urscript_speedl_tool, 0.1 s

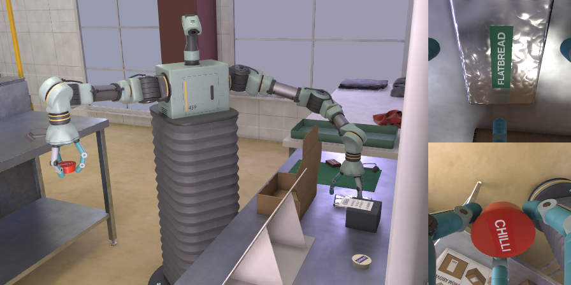R -465 497 1273, 0 100 0, 26 0 96, 46, tips 0 -29 146, 29 18 146, -25 15 146. L 532 800 1678, 0 100 0, 20 0 -98, 131, tips 0 74 147, 63 -36 147, -63 -36 147. Base. Camera 846, -1 32 95, 100 3 0

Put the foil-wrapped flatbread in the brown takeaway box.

speedl(in_tool([0.000, 0.000, 0.000, 0.00, 0.00, 0.00]), a=5) # right
rq_move(199) # right
set_thumb([0.000, 0.000, 0.000]) # right
set_index([0.000, 0.000, 0.000]) # right
set_middle([0.000, 0.000, 0.000]) # right
speedl(in_tool([-0.001, -0.002, 0.067, 0.00, 0.00, 0.00]), a=5) # left
rq_move(20) # left
set_thumb([0.000, 0.000, 0.000]) # left
set_index([0.000, 0.000, 0.000]) # left
set_middle([0.000, 0.000, 0.000]) # left
set_base([0.000, 0.000, 0.00])
